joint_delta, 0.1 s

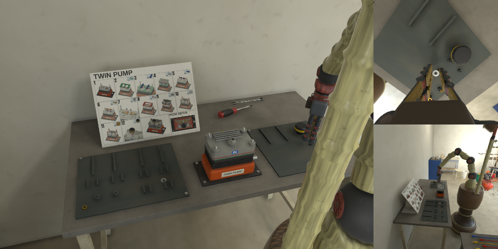R joints 22 19 33 87 0 41 -75, 568 -217 856, 0 0 -100, 79 -61 0, 20. Torso joints 175. Base. Camera -275 417 1582, 80 -12 -59, -15 -99 0

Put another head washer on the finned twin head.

R469450501541500508491494 B500500500
